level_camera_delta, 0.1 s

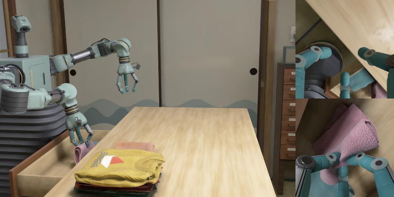R -295 506 1487, 26 96 -5, -96 26 12, 8, tips 0 -14 144, 6 8 143, -12 3 144. L -118 342 1922, 8 100 -2, 93 -9 -34, 52, tips 0 34 146, 29 -17 147, -29 -17 147. Base. Camera 1290, -1 20 98, 100 3 0

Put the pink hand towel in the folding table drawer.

R484517503500501500498t500518490i482485484m524490483 L500500500500500500501t500500500i500500500m500499500 B500500500
